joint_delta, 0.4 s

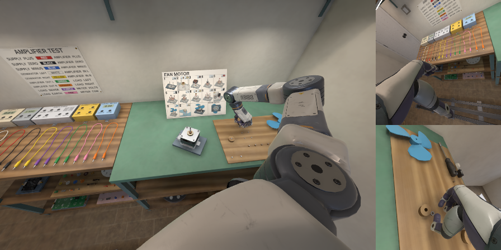R joints 87 74 -120 71 86 -93 159, 358 -642 28, 0 0 -100, -94 -33 0, 9, tips 17 30 106, 18 64 107, 6 44 74, -10 41 66, -22 39 60. L joints 92 96 -53 126 94 -90 31, 381 400 386, 0 0 -100, -100 0 0, 96, tips 15 12 123, 21 -106 124, 4 -106 125, -13 -107 122, -28 -104 102. Torso joints 700. Base. Camera 115 -47 611, 55 -40 -73, -59 -81 0

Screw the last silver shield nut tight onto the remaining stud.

R465472507445546512525501t500500500i500500500m500500500r500500500l500500500 L500501500500500500500500 B500500500
